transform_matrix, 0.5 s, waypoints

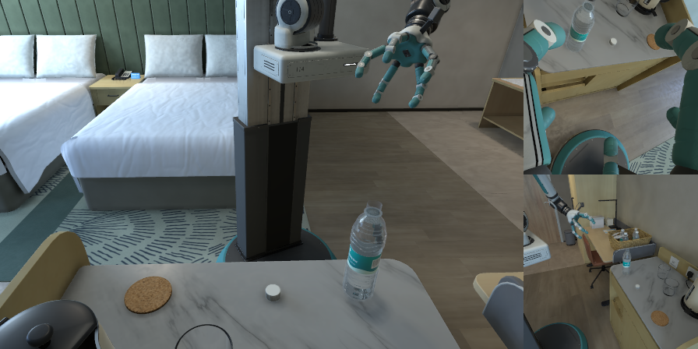R 482 12 1181, 38 -71 -60, -92 -24 -31, 131, tips 0 -74 147, 69 -23 147, 43 59 147, -43 59 147, -69 -23 147. Camera 1043 -572 1362, -79 37 -48, 42 91 0
matrix: -0.073 -0.922 0.381 0.482 -0.666 -0.239 -0.707 0.012 0.743 -0.305 -0.596 1.181; gripper: 0.131; thumb: 0.000 -0.074 0.147; index: 0.069 -0.023 0.147; middle: 0.043 0.059 0.147; ring: -0.043 0.059 0.147; little: -0.069 -0.023 0.147

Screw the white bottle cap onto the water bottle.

matrix: -0.373 -0.886 0.276 0.509 -0.749 0.112 -0.653 -0.093 0.548 -0.450 -0.705 1.148; gripper: 0.097; thumb: 0.000 -0.061 0.147; index: 0.050 -0.016 0.147; middle: 0.031 0.042 0.147; ring: -0.031 0.042 0.147; little: -0.050 -0.016 0.147
